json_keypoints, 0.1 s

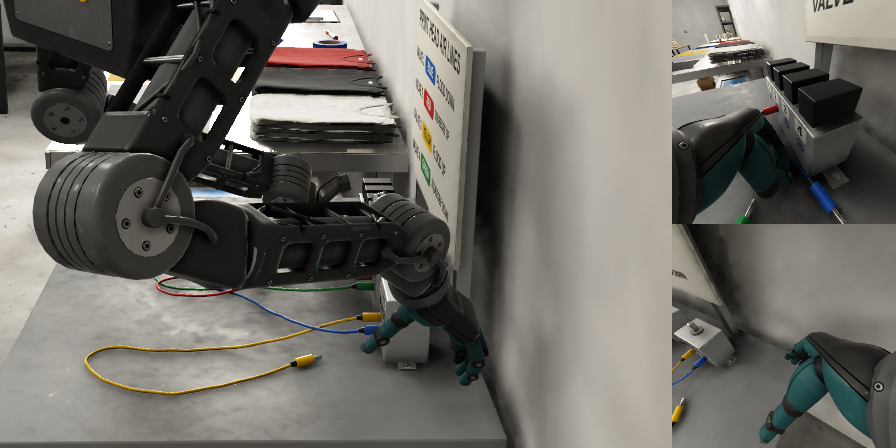R 242 -212 102, -3 53 -85, 90 -36 -26, 96, tips 15 -12 123, 21 106 124, 4 106 125, -13 107 122. L 529 285 -3, 36 -29 -89, -63 -78 0, 0, tips 18 -37 107, 20 -49 107, 7 -45 63, -10 -43 56. Base. Camera -558 -1109 666, 57 76 -32, 80 -60 2
{"right": {"points": [245.1, -275.5, 203.9, 189.6, -190.7, 117.3, 293.5, -232.6, 87.3], "thumb": [14.9, -12.0, 123.1], "index": [21.1, 105.6, 124.2], "middle": [3.9, 106.3, 125.3], "ring": [-12.5, 106.7, 121.6]}, "left": {"points": [486.3, 320.0, 103.2, 523.0, 277.4, -3.3, 535.5, 293.0, -3.3], "thumb": [17.8, -37.4, 106.6], "index": [19.6, -49.1, 107.1], "middle": [6.7, -44.7, 63.0], "ring": [-10.0, -42.9, 55.6]}, "base": [0.0, 0.0, 0.000]}

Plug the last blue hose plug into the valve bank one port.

{"right": {"points": [244.7, -275.3, 203.7, 189.1, -190.5, 117.2, 293.0, -232.4, 87.2]}, "left": {"points": [478.1, 330.7, 102.2, 517.0, 290.1, -4.3, 528.7, 306.3, -4.3], "thumb": [19.0, -49.2, 100.1], "index": [21.8, -39.1, 100.0], "middle": [6.7, -44.5, 63.2], "ring": [-10.0, -42.1, 56.3]}}
